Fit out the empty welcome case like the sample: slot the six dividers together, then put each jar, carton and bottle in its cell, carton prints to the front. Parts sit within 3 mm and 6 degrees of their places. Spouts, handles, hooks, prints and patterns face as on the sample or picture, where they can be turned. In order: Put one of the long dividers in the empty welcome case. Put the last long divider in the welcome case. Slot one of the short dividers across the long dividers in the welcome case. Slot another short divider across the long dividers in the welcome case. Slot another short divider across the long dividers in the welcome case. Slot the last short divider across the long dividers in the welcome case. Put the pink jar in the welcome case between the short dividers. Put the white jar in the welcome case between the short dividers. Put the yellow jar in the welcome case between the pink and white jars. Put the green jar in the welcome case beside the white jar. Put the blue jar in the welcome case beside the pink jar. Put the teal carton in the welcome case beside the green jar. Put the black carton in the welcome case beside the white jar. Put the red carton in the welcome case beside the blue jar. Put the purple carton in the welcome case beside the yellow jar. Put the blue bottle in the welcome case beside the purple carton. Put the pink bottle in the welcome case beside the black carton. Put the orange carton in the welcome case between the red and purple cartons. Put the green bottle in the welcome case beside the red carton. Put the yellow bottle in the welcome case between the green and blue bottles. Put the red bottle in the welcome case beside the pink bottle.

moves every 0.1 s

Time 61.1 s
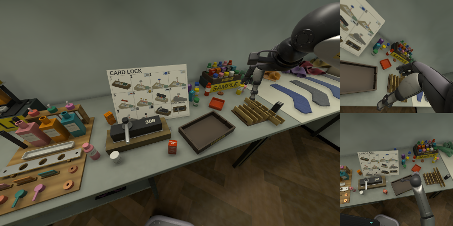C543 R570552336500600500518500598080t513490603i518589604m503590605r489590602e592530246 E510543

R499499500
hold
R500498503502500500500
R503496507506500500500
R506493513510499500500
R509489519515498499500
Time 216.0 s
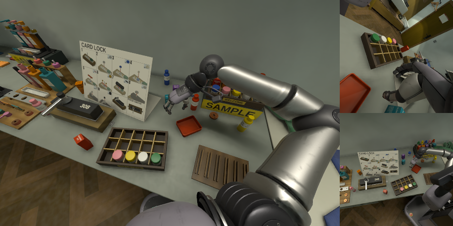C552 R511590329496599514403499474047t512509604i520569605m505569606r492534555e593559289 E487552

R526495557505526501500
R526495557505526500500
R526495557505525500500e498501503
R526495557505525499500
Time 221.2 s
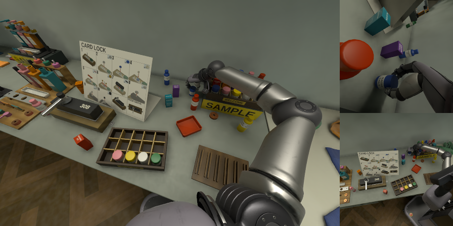C552 R537610383516596525416500555028t513518604i520559605m506558605r492534552e586562297 E487552

R484453484500491500500t501520495r500500498
R473452472500485500500
R465457462500480500500r500500498e504492494
R459467456500476500500
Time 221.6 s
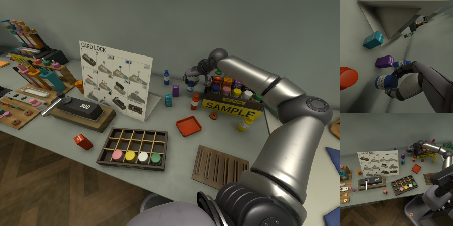C552 R530595376513595527410500543028t513517604i520559605m506558605r492534550e587557295 E487552

R456476453500474500500
R455483452500473500500r500501499
R454488451500473500500
R454491451500473500500
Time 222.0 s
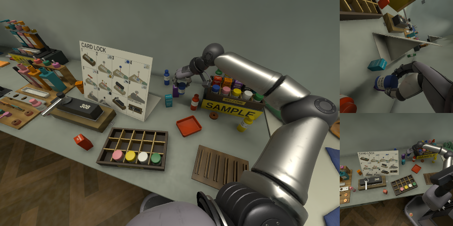C552 R516589362505595530401500517028t513517604i520559605m506558605r492534548e587556294 E487552

R454494452500473500500
R455495452500473500500r500501499
R455496452499474500500e488499510
R454496452499474500500
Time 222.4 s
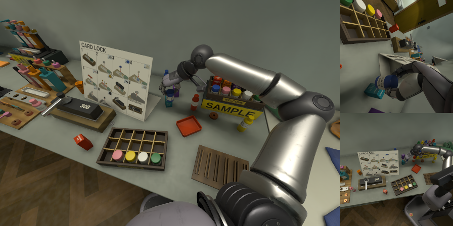C552 R502587347496595530401500488028t513517604i520559605m506558605r492535547e585555296 E487552

R454496452499474500500
R454496453500473500500
R454496452500473500500
R454496453500473500500
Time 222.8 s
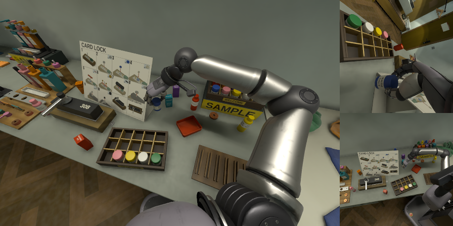C552 R487586333488595527408500460028t513517604i520559605m506558605r492536547e578553301 E487552

R454496452500473500500
R454496453500473500500e464498518
R455496453500473500500
R455497453500473500500
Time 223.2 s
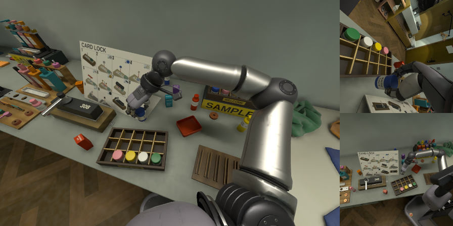C552 R473585318481595523424501435028t513517604i520559605m506558605r492536547e568552306 E487552

R454497453500473500500
R454500452499474500500
R453502453499474500500
R454508453500474500500
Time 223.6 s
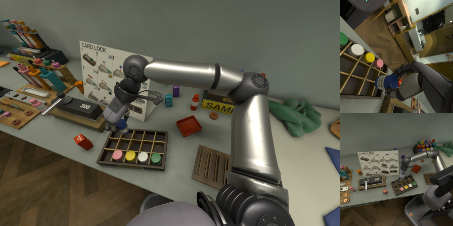C552 R459585303476596516445500416028t513517604i520559605m506558605r492536547e552551310 E487552

R455515454500474501500e443510507
R461526459500477501500t502521495r500501500e449515505
R469534467500482501500e458520504
R480533479500488500500
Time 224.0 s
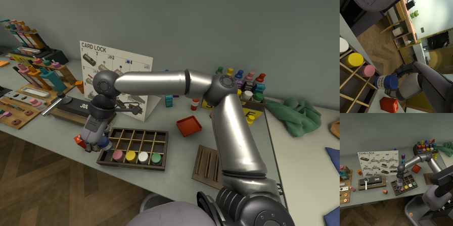C552 R446591290472595510468500405028t513517604i520559605m506558605r492536547e536554312 E487552

R490526489
R496515495
R499507498
hold
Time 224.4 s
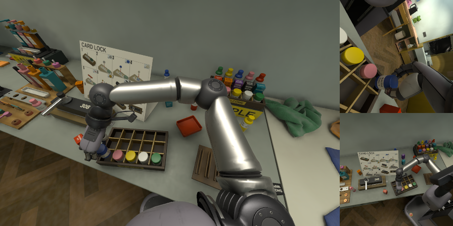C552 R443598288472596508474500404028t513517605i520559605m506558605r492537547e532557313 E487552

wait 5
R500500500
hold
hold
R500508499
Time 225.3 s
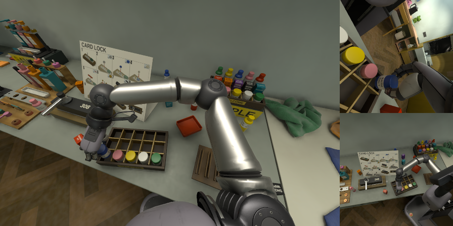C552 R443598288472596508474500404028t513517605i520559605m506558605r492537547e532557313 E487552

R499516499499501500500
R499523499
R500525499
R500521500
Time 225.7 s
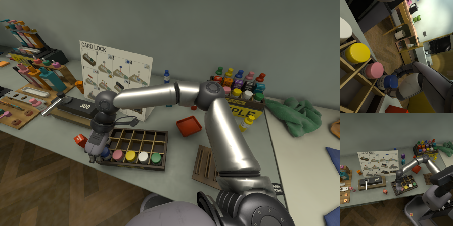C552 R443605288472596507473499404028t513517605i520559605m506558605r492537547e532560313 E487552

R500515500
R500509499
R500505499
R500503499
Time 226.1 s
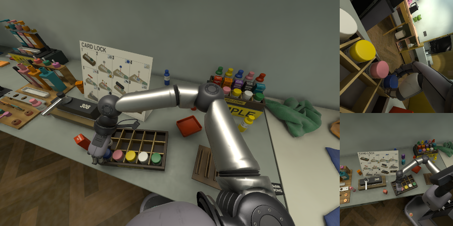C552 R443608288472596507473499404028t513517605i520559605m506558605r492537547e532562314 E487552

hold
hold
hold
Rt501511498i499495499m499495499
Rt501500500i500499500m500499500
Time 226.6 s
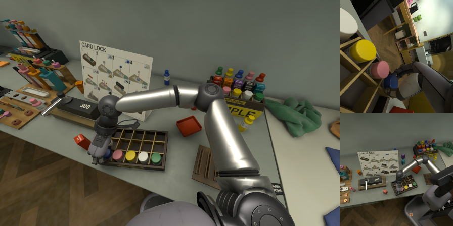C552 R443609288472596507473499404029t513517605i520559605m505558606r492537547e532562314 E487552

Rt500499500i500502500m500501500
Rt500498500i500503500m501503500
Rt500497500i500504500m500504500
Rt500493500i500507500m500509500r500499502
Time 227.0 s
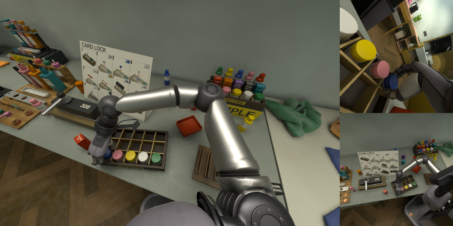C552 R443609288472596507473499404036t513514605i520563605m506562606r492536547e532562314 E487552

Rt500494500i500507500m500508500r500498505
R500500499t500497500r500498506
Rr500499505
Rr500499503
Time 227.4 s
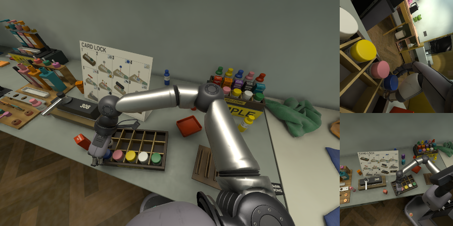C552 R443609288472596507473499404047t513509605i520569605m506569606r492534554e532562314 E487552

R500495500r500500502
R500485500
R507474503500503499500r500500501
R521465508500508498500e525485499
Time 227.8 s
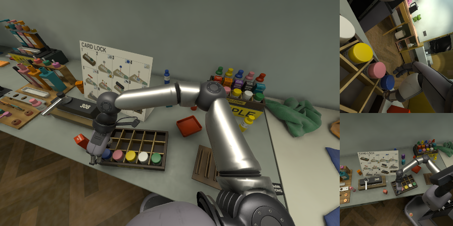C552 R444605288472596507472499404047t513509605i520569605m506569606r492534555e533560313 E487552

R537463515499514497500e543483498
R552468522498519496500
R561476527497522495500
R565483530497524494500
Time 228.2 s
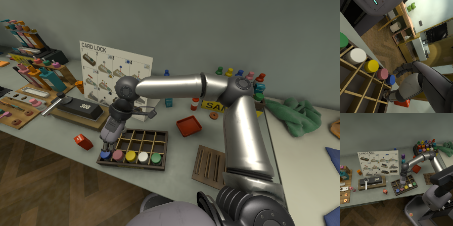C552 R457595294477597511456499410047t513509605i520569605m506569606r492534555e549555312 E487552

R564488534496525494500
R561491538496526494500
R556494545496526494500e552504480
R551494551495526494500
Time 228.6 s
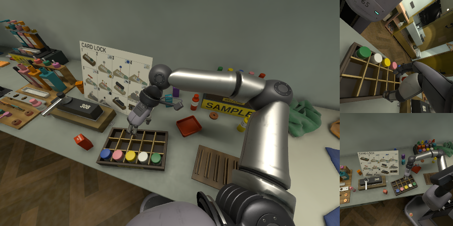C552 R477592306486598512433499426047t513509605i520569605m506569606r492534555e569554306 E487552

R545496558495525495500
R539496564495525495500
R533497568495524496500
R527498571495524496500
